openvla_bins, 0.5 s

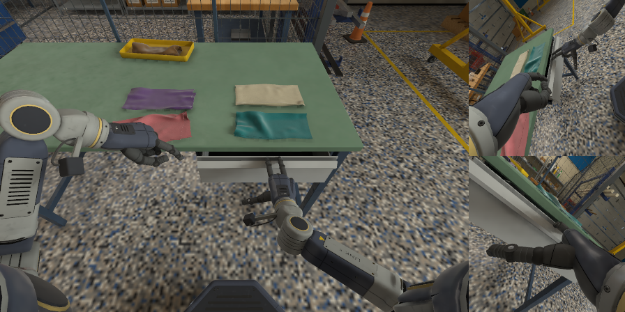R 124 107 705, 0 19 98, 0 -98 19, 71, tips 107 0 79, 29 140 100, 5 33 82, -13 143 100, -26 57 112. L -195 21 504, 5 59 80, -86 43 -26, 0, tips 33 -78 95, 28 -110 121, 6 -40 64, -10 -38 59, -22 -37 54. Base. Head 0 52. Camera 1374, 0 -61 -79

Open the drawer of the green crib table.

128 132 119 111 128 129 149 128 128 128 128 128 128 128 128 128 128 128 128 128 129 128 128 128 128 128 128 128 0 128 128 128 128 128 128 128 128 128 128 128 128 128 128 128 128 128 128 128 128
